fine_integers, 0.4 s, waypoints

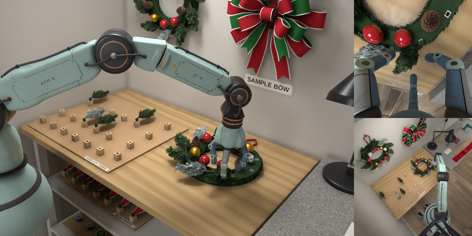R 433 -498 82, -2 1 -100, -21 -98 -1, 67, tips 0 -50 147, 32 19 145, -32 20 146. Base. Camera -408 -904 690, 73 52 -43, 59 -81 3
43301,-49824,8225,-31145,3292,296,6711,0,-4961,14662,3206,1912,14497,-3191,2011,14591,0,0,0

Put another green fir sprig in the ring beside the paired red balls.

44260,-49884,9986,-31274,3306,-86,4970,0,-3679,14664,2651,1598,14682,-2569,1528,14712,-14,13,1
